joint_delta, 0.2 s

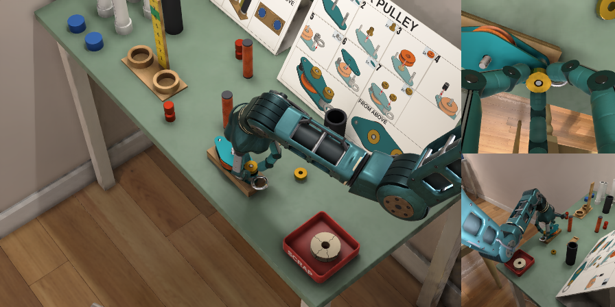R joints -14 19 84 -20 -68 -149, 544 79 64, 0 0 -100, -96 27 0, 21, tips 0 -18 151, 16 9 151, -17 10 152. Torso joints 706. Base. Camera -105 724 1316, 45 -41 -80, -70 -71 -3

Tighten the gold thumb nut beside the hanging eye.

R472534446376409736485t500508497i488493494m512493494 B500500500
